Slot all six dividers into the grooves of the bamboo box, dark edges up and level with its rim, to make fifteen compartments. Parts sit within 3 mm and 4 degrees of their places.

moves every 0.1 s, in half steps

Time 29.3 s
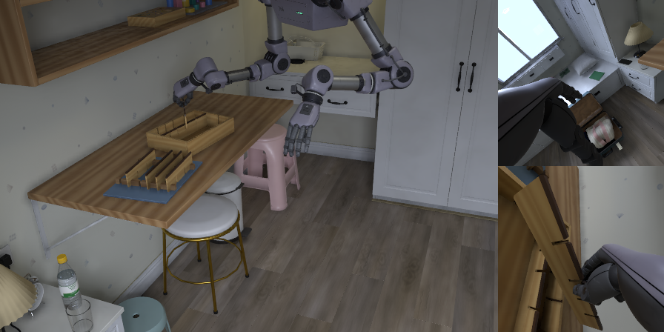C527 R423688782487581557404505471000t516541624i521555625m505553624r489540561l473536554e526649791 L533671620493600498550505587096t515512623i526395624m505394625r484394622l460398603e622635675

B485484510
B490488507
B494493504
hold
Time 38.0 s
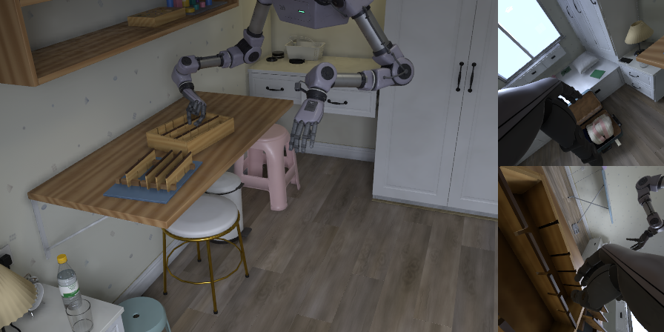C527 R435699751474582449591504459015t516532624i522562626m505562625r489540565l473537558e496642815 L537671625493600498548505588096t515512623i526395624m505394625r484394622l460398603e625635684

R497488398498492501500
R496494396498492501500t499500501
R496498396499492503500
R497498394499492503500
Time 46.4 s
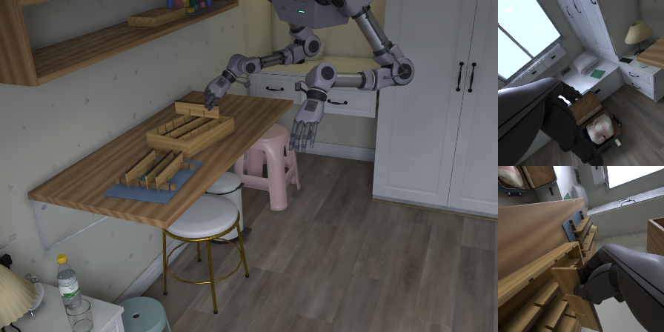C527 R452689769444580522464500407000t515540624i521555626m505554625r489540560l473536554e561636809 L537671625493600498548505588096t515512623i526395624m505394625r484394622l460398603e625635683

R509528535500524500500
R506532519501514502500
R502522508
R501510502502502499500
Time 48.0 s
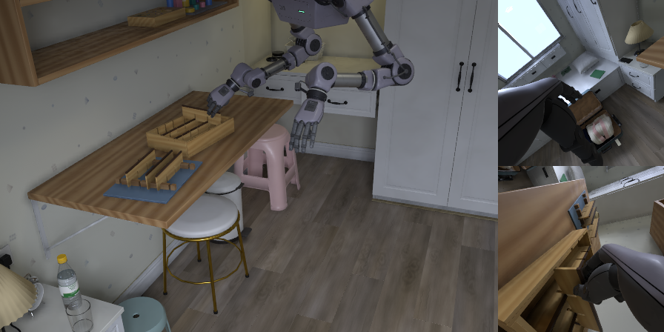C527 R455701776447579530450500413000t515540624i521554626m505554625r489540560l473536554e562635809 L537671625493600498548505588096t515512623i526395624m505394625r484394622l460398603e625635684

R500548500
R500548500
R502544499
R502538499500498500500
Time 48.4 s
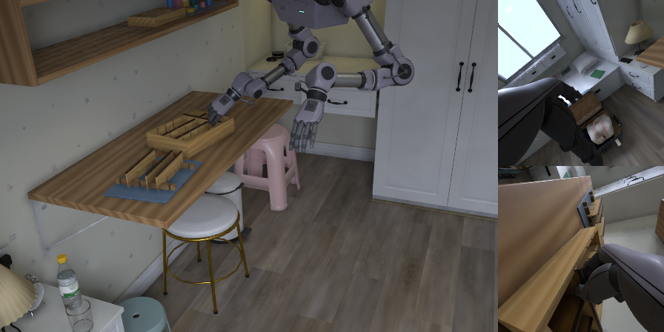C527 R455710776447579530450500413000t515540624i521554626m505554625r489540560l473536554e559637808 L537671625493600498548505588096t515512623i526395624m505394625r484394622l460398603e625635684

R500520500
R501508502
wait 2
R500500500t503518493i499490496m500492496
Rt500499500i500499500m500499500
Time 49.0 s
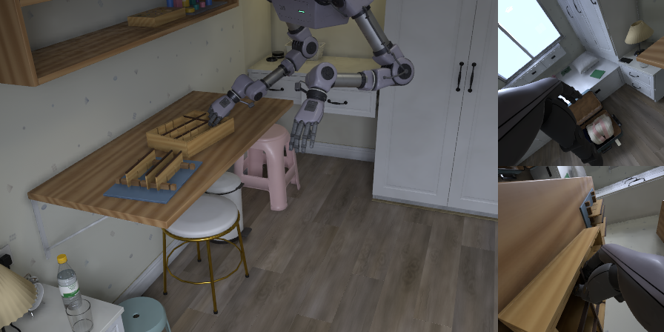C527 R455712776447579530451500413000t514540624i521555626m505554625r489540560l473536554e558638808 L537671625493600498548505588096t515512623i526395624m505394625r484394622l460398603e625635684

Ri500501500m500501500
hold
Rt500500499i500501500m500501500
R500498500i500501500m500501500
R500482500t500496500i500505500m500505500
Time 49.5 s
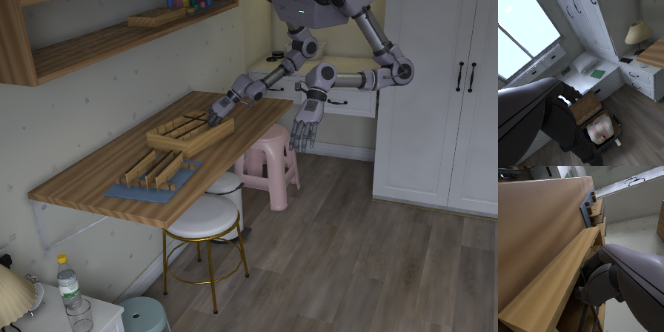C527 R455712776447579530451500413004t514537624i521557626m505556625r489540560l473536554e558638808 L537671625493600498548505588096t515512623i526395624m505394625r484394622l460398603e625635684

R500464500t501493500i501507499m500507499r500500503l500500503
R500448500t501494500i500505499m500505500r500500504l500501504
R498436501t500497500i500502499r500500505l500501504
R500442500
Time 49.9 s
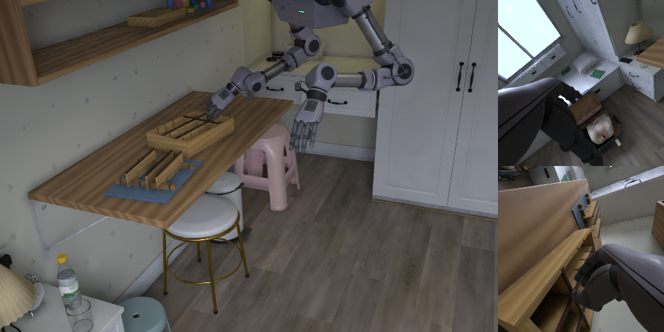C527 R455702776447579530451500413016t515531624i522563625m505562625r489540564l473537558e561636809 L537671625493600498548505588096t515512623i526395624m505394625r484394622l460398603e625635684

R500458500l500500502
R500478500
hold
hold
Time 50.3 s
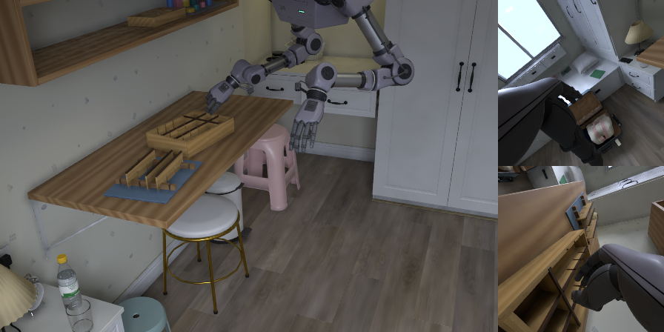C527 R455696776447579530451500413016t515531624i522562625m505562625r489540565l473537560e563635810 L537671625493600498548505588096t515512623i526395624m505394625r484394622l460398603e625635684

hold
hold
B502500507
B505499522
B508498540
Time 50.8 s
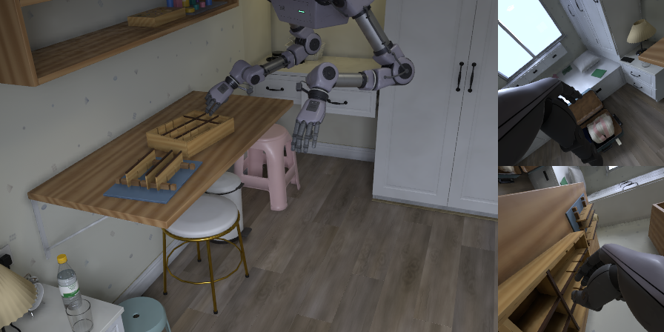C527 R454696775447579529452500412016t515531624i522562625m505562625r489540566l473537560e560635810 L538671625493600498547505588096t515512623i526395624m505394625r484394622l460398603e626635685

B510497554
B512497563
B514497566
B513497562
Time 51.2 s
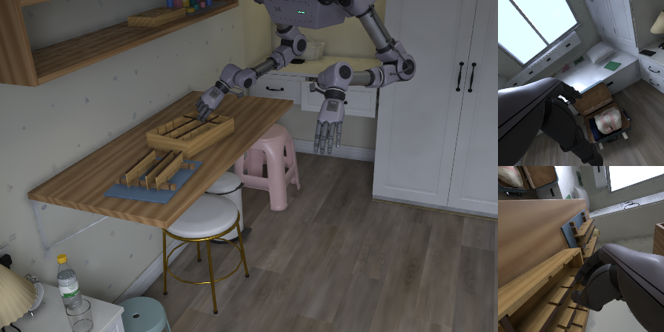C527 R444696753442579519470500405016t515531624i522562625m505562625r489540566l473537560e543635807 L555671622494600497529505595096t515512623i526395624m505394625r484394622l460398603e630634696

B510497552
B507498537
B504499520
hold
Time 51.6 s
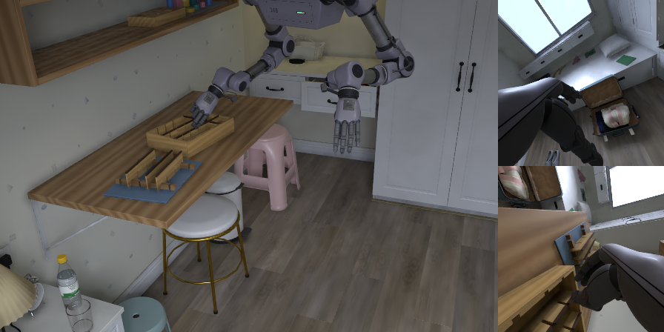C527 R440696738440579512482500402016t515531624i522562625m505562625r489540566l473537560e532635804 L566671621494600496518505598096t515512623i526395624m505394625r484394622l460398603e632634705

hold
hold
hold
R499500498500498500500
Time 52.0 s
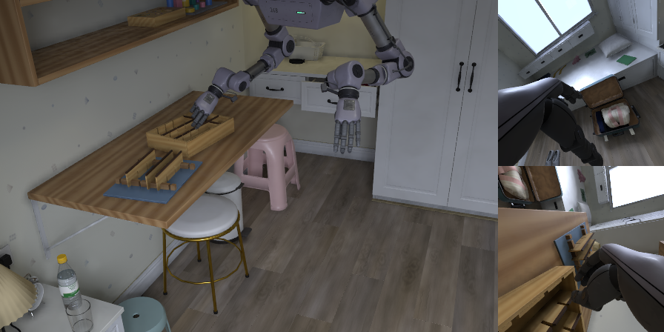C527 R441696738440579512481500402016t515531624i522562625m505562625r489540566l473537560e532635805 L566671621494600496518505598096t515512623i526395624m505394625r484394622l460398603e631635705

R498500492500492500500
R493500485500484500500
R490500476502476499500
R488502468502468499500
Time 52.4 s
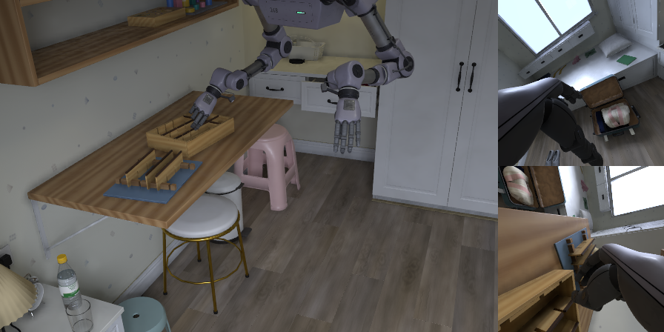C527 R440696736440579507490501401016t515531624i522562625m505562625r489540566l473537560e529636806 L566671621494600496518505598096t515512623i526395624m505394625r484394622l460398603e631635705

R486500463500462500500
R486500463500462500500
R484500463502462499500
R484500463502462499500
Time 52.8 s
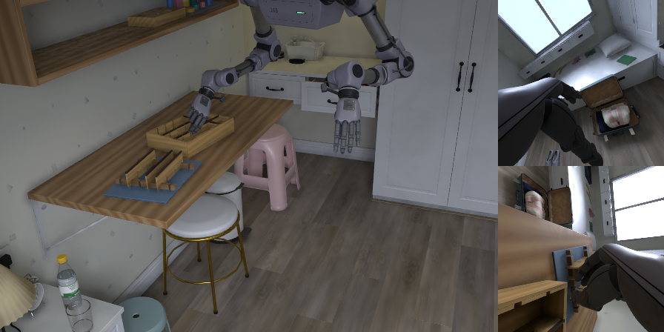C527 R436696726440579489521502402016t515531624i522562625m505562625r489540566l473537560e516639808 L566671621494600496518505598096t515512623i526395624m505394625r484394622l460398603e631635705

R484500463500462500500
R486502463500462500500
R483500461502462499500
R484500463502462499500
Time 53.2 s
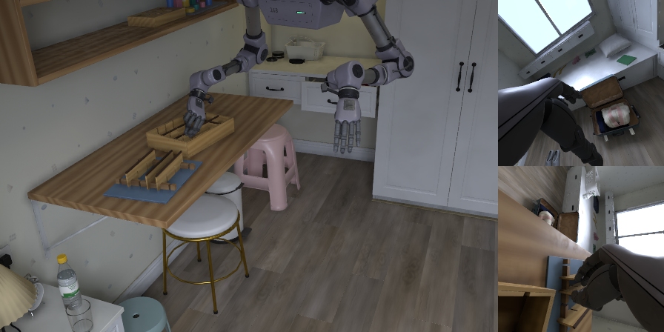C527 R433696717445579473547503412016t515531624i522562625m505562625r489540566l473537560e502641807 L566671621494600496518505598096t515512623i526395624m505394625r484394622l460398603e631635705

R485500465502464499500
R484500463501462497500
R483500461501462497500
R481500462500462500500
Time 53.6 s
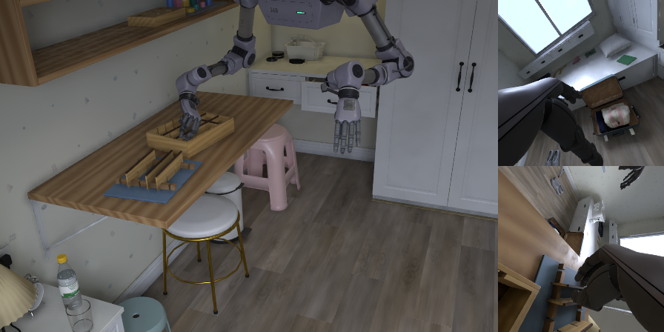C527 R430697709454580460570504428016t515531624i522562625m505562625r489540566l473537560e488643801 L566671621494600496518505598096t515512623i526395624m505394625r484394622l460398603e631635705

R483502461500462500500
R483502461502462499500
R481502462502464499500
R481502462502464499500
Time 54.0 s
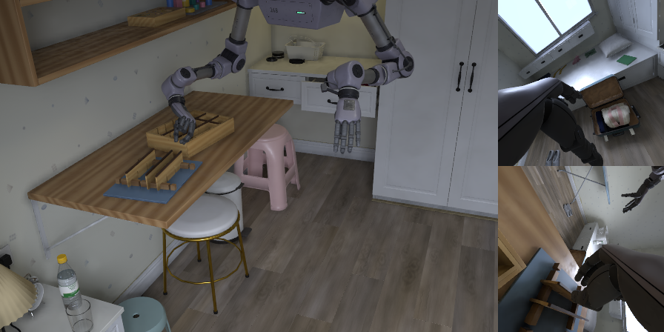C527 R427697700467580449587505451016t515531624i522562625m505562625r489540566l473537560e478645789 L566671621494600496518505598096t515512623i526395624m505394625r484394622l460398603e631635705

R484506463502464499500
R487514466502468499500
R490524474502476499500
R493528483502484499500
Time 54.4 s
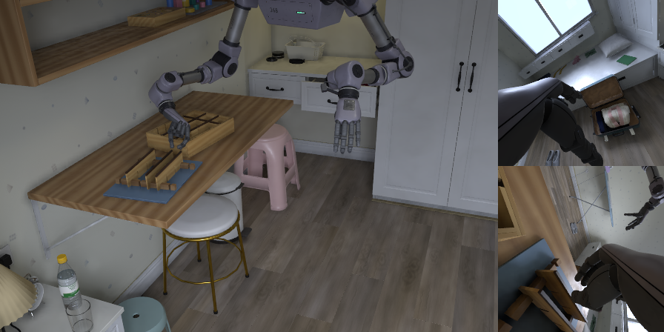C527 R424700693480580444596505472016t515531624i522562625m505562625r489540566l473537560e470645775 L566671621494600496518505598096t515512623i526395624m505394625r484394622l460398603e631635705

R498520492
R499508498
hold
R500500500500500500500
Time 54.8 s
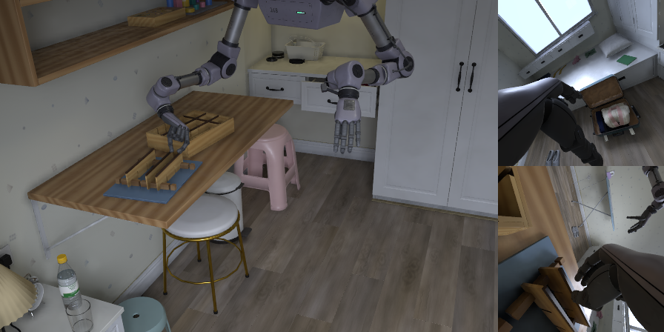C527 R424702692482580443597505476016t515531624i522562625m505562625r489540566l473537560e469645771 L566671621494600496518505598096t515512623i526395624m505394625r484394622l460398603e631635705

hold
R500502500
R500518500
R500534500
R502540499
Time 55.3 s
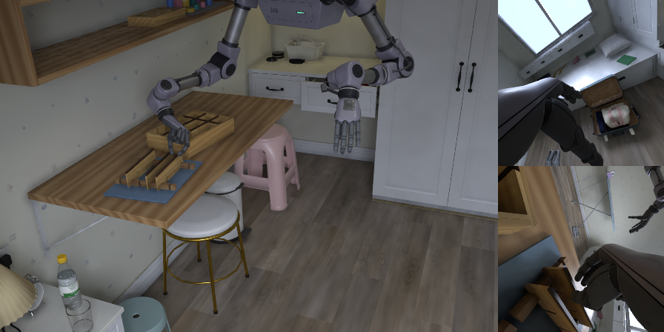C527 R424706692482580443597505476016t515531624i522562625m505562625r489540566l473537560e469645770 L566671621494600496518505598096t515512623i526395624m505394625r484394622l460398603e631635705

R502538499
R500524500501500502500
hold
hold
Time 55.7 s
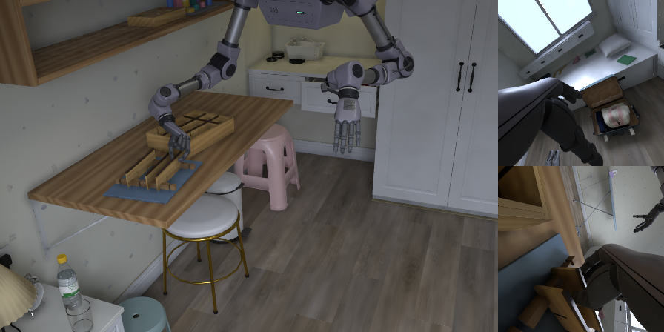C527 R424712692481580443597505476016t515531624i522562625m505562625r489540566l473537560e469645768 L566671621494600496518505598096t515512623i526395624m505394625r484394622l460398603e631635705

hold
Rt500503500i500498500m500496500
Rt500505500i500496500m500495500
Rm500495500
Rt500504500i500496500m500495500
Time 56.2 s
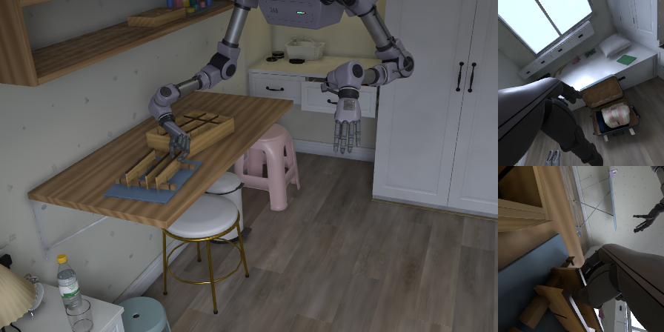C527 R424712692481580444597506476008t515535624i522559625m505558625r489540566l473537560e470645768 L566671621494600496518505598096t515512623i526395624m505394625r484394622l460398603e631635705

Rt500504500i500496500m500495500
Rt500504500i500496500m500495500
Rt500499500i500496500m500499499
Rm500500499
